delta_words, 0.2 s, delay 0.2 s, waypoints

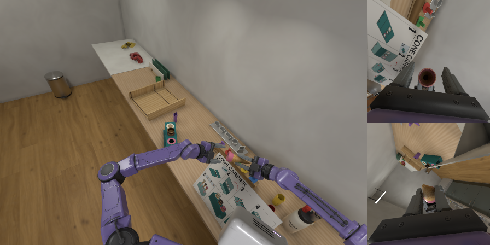R 327 710 459, -62 44 65, -25 67 -69, 31. L 235 719 499, 86 44 24, 22 -76 60, 70. Base. Camera 1065, 5 71 70, 100 -7 0

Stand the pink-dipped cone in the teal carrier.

R right 3 tipaway 0 close 1 L right 3 tipaway 0 B539498446
